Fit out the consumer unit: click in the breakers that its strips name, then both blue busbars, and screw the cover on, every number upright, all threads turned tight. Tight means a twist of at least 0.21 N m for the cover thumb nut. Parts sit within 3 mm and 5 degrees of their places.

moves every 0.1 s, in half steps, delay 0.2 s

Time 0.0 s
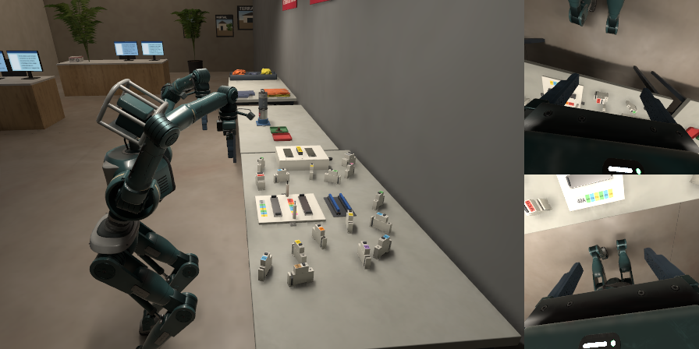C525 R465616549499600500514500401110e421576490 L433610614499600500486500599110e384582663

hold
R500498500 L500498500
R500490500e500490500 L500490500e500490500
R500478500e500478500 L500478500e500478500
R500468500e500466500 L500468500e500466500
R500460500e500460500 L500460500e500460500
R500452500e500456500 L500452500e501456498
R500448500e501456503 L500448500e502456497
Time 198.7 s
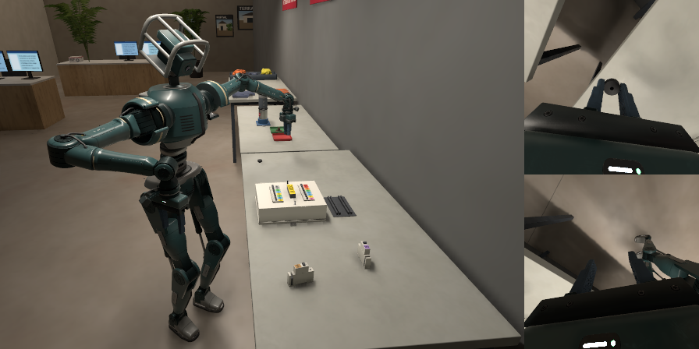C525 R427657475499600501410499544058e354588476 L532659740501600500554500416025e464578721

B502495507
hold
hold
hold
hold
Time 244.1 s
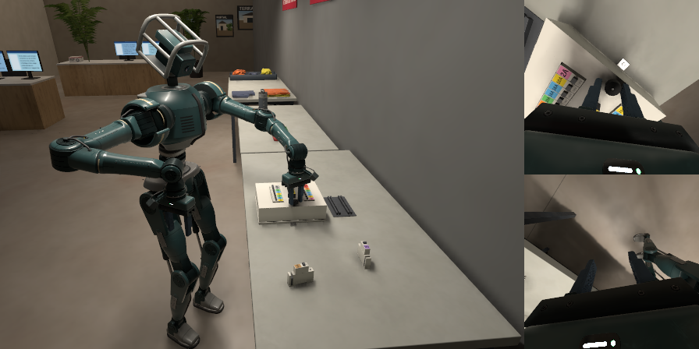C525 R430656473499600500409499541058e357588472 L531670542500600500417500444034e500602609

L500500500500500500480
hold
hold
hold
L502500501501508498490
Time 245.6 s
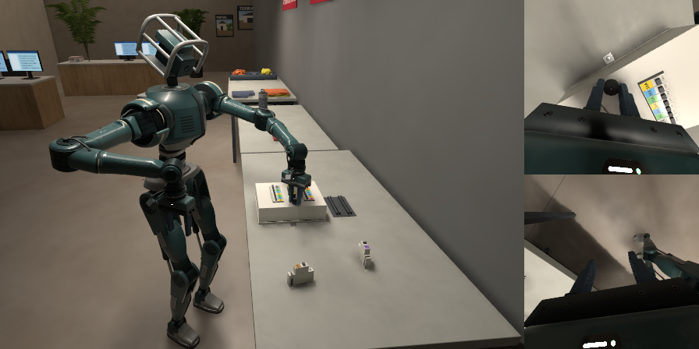C525 R430656473499600500409499541058e357588472 L530670542499600500429499570026e500601609

L504500500499606497500
L504500500499606497500
L504500500498608496500
L503500499498608496500
L503500499498608499500
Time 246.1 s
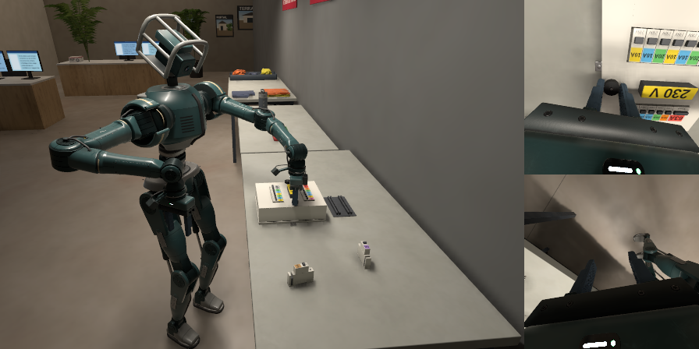C525 R430656473499600500409499541058e357588472 L530670542499600501528499596026e500601608

L503500499498598499500
L504500498498564499500
L504500498500524500510
L504500498500504500508
hold
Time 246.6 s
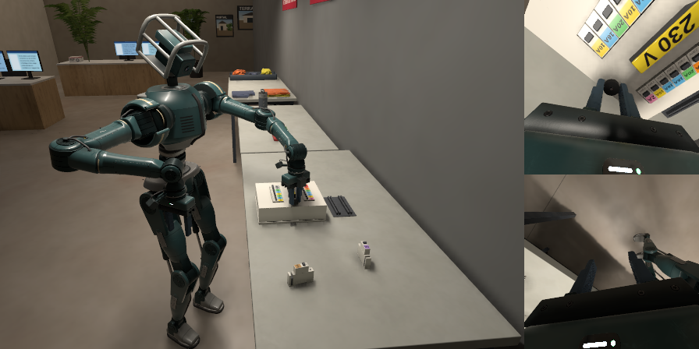C525 R430656473499600500409499541058e357588472 L530670542499600501582500557026e500600608

hold
hold
hold
L498500499500492500500
L497500501498450499500
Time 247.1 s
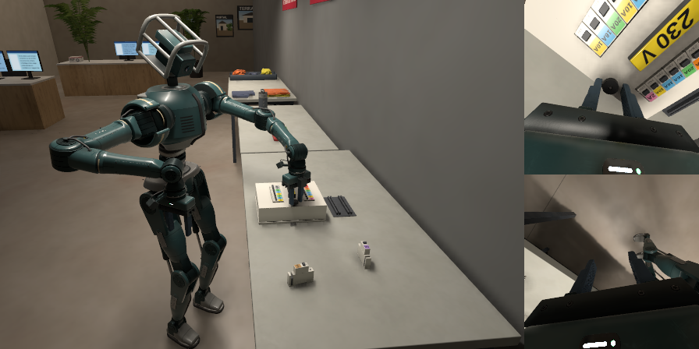C525 R431656473499600500409499541058e357588472 L531670542500600501582500557034e500600608

L498500499497406501500
L500500500499382502500
L500500500499380502500
L498500499500378500500
L500500500500380500500
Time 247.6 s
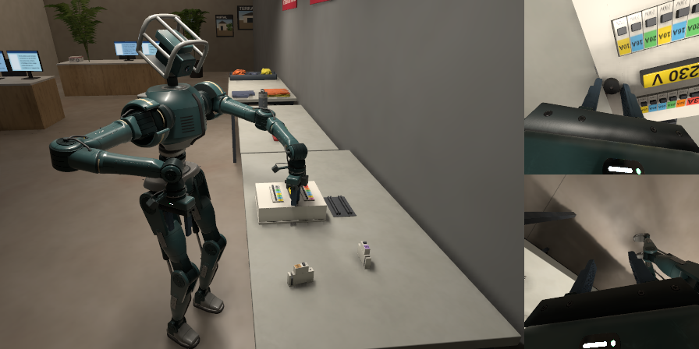C525 R430656473499600500409499541058e357588472 L531670542500600500517500599034e500600609

L500502500500380500500
L500502500499378502500
L500500500499378502500
L500500500500380500500
L500500500500378500500
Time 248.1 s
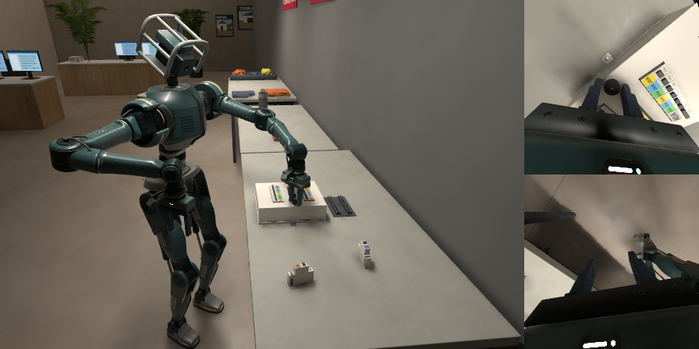C525 R430656473499600500409499541058e357588472 L531670542500600500420500559034e500601609

L498500499499380502500
L500500500499382502500e499508502
L500500500500380500500
L499500502500380500500
L500500500500380500500
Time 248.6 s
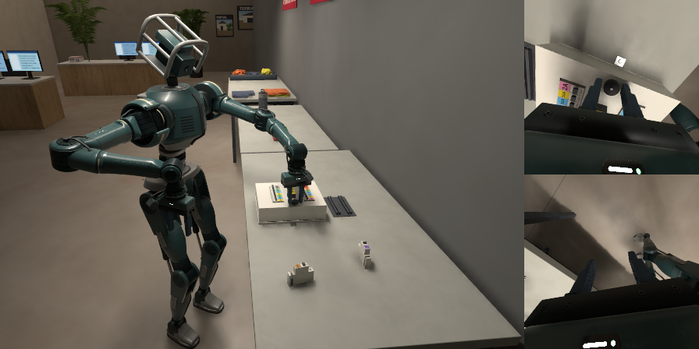C525 R430656473499600500409499541058e357588472 L531670542500600500411500454034e500602609

L502500501500378500500
L500500500500378500500
L500500500500380500500
L500500500499378502500
L500500500499380502500
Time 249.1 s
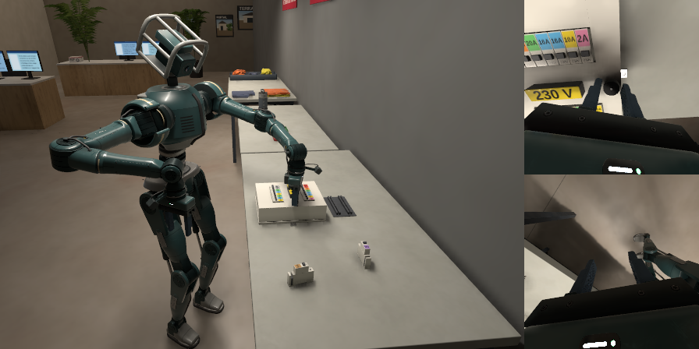C525 R430656473499600500409499541058e357588472 L531670542500600501501501400034e500603609

L500500500500380500500
L500500500500380500500
L500500500500378500500
L500500500499378502500
L500500500499386502500
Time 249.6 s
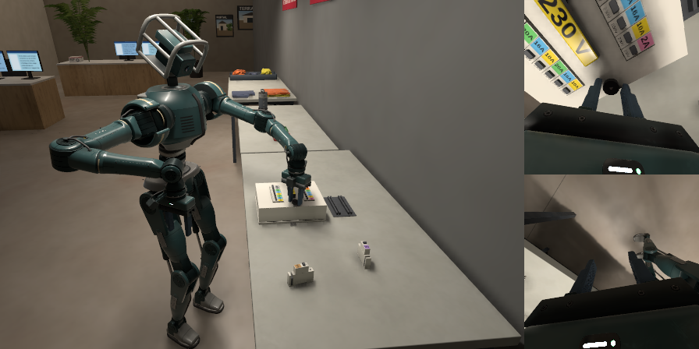C525 R430656473499600500409499541058e357588472 L531670542500600501584500446034e500603609

L500500500500430500500
L500500500500474500500
hold
hold
L500500500500500500480
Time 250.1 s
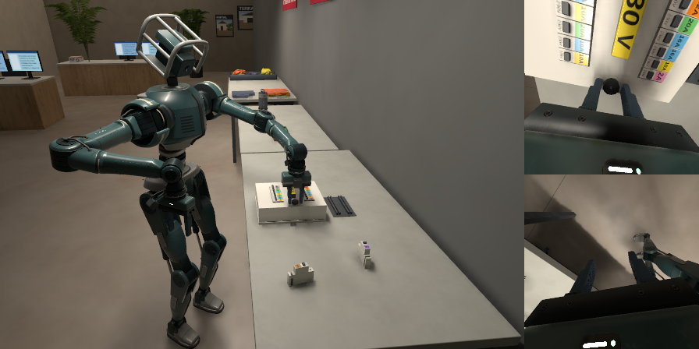C525 R430656473499600500409499541058e357588472 L531670542500600500600500509034e500604609

hold
hold
hold
L502500501500510500490
L502500501501550498490
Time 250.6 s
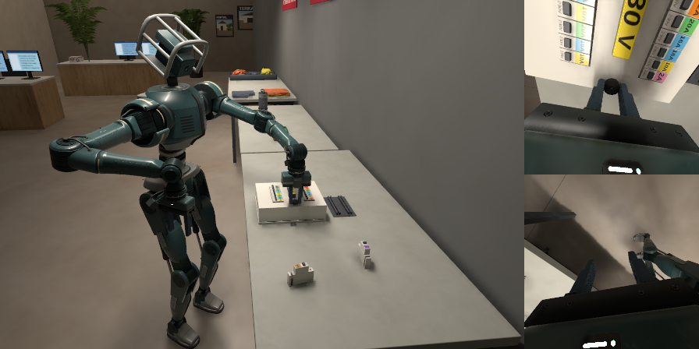C525 R430656473499600500409499541058e357588472 L531670542499600500600501509025e500604609

L502500501501592498500
L502500501501616498500
L502500501501620498500
L502500501501620498500
L503500499501622498500
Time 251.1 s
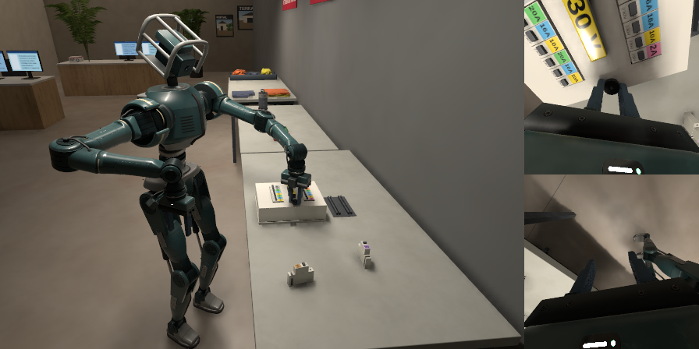C525 R430656473499600500409499541058e357588472 L530670542499600501577501436025e500603609

L503500499500620500500
L503500499500620500500
L501500498498620499500
L501500498498622499500
L501500498498622499500
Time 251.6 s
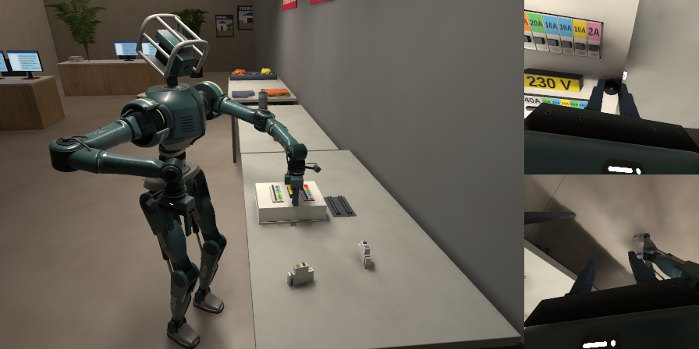C525 R430656473499600500409499541058e357588472 L530670542499600501477501403025e500602609

L501500498498620499500
L501500498498620499500
L501500498501622498500
L501500498501622498500
L500500500498620499500
